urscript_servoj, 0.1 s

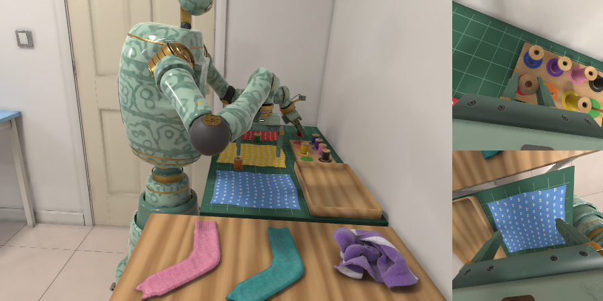R joints 52 59 -46 138 128 -137 30, 341 -250 163, 1 0 -100, -100 0 -1, 110. L joints 38 39 -37 103 52 -93 -106, 574 282 72, 57 8 -82, 14 -99 0, 34. Torso joints 309. Base. Camera 270 -1186 521, -3 93 -36, 100 5 4
servoj([0.9019, 1.0221, -0.8025, 2.4101, 2.2277, -2.3939, 0.5227]) # right
rq_move(0) # right
servoj([0.6642, 0.6829, -0.6523, 1.8023, 0.9030, -1.6198, -1.8518]) # left
rq_move(177) # left
set_torso([0.309])
set_base([0.000, 0.000, 0.0000])

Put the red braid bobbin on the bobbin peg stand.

servoj([0.6590, 0.6795, -0.6575, 1.7900, 0.8875, -1.6005, -1.8589]) # left
rq_move(184) # left
